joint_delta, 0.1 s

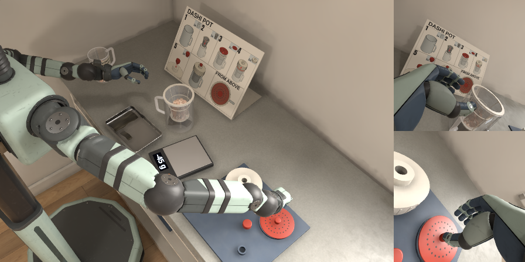R joints 103 88 47 62 23 -21 -94, 411 -658 99, 3 1 -100, 99 -11 3, 36, tips 13 15 104, 17 64 105, 3 64 105, -11 63 102. L joints 31 43 114 116 -9 18 -51, 480 -16 201, 14 -98 -17, -99 -15 -1, 37, tips 13 -15 104, 18 -65 105, 4 -65 105, -11 -65 102. Torso joints 777. Base. Camera -142 -815 1130, 47 40 -78, 65 -76 0

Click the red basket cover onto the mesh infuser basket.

R433448465414420471596500t500500500i500500500m500500500r500500500 L499501500501499500500501t500501500i500500500m500500500r500500500
